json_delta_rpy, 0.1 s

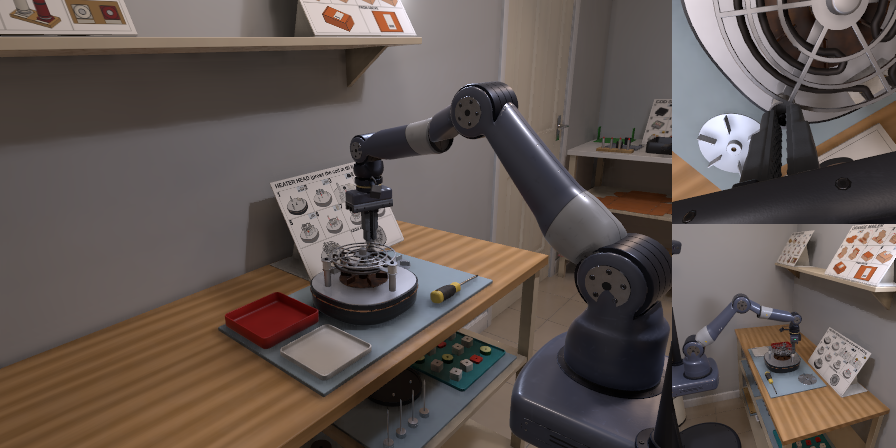R 651 -74 155, 1 0 -100, 36 93 0, 8. Base. Camera -108 803 571, 67 -67 -31, -72 -69 -5

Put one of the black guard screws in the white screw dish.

{"arm": {"position": {"x": 0.1, "y": 0.1, "z": 0.3}, "grip": 0.00}}
